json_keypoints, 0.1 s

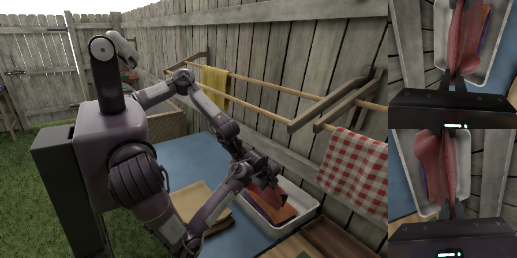R 617 -125 217, 61 7 -79, 79 7 61, 10. L 604 9 218, 60 5 -79, -79 -7 -61, 11. Base. Camera 52 -606 811, 35 83 -44, 92 -40 -1
{"right": {"points": [544.4, -132.9, 312.0, 605.3, -126.2, 207.7, 629.3, -124.0, 226.3]}, "left": {"points": [531.7, 2.8, 313.3, 591.9, 8.1, 208.5, 616.5, 10.4, 227.4]}, "base": [0.0, 0.0, 0.000]}

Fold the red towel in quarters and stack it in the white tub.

{"right": {"points": [569.0, -131.0, 307.5, 635.6, -125.0, 206.9, 656.5, -123.2, 224.6]}, "left": {"points": [557.2, 6.1, 308.3, 623.9, 12.2, 207.7, 645.2, 14.2, 225.8]}}
